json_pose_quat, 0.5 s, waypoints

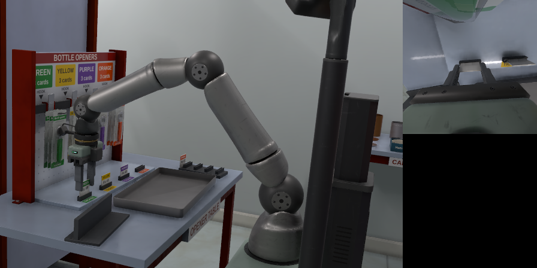R 599 55 837, 1 0 -100, 1 -100 0, 49. Base. Camera -155 1239 1279, 32 -93 -19, -94 -34 7
{"arm": {"position": [0.599, 0.055, 0.837], "rotation": [0.001, 1.000, 0.006, 0.003], "gripper": 0.049}, "base": [0.000, 0.000, 0.000]}

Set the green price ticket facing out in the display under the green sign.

{"arm": {"position": [0.599, 0.055, 0.828], "gripper": 0.039}}
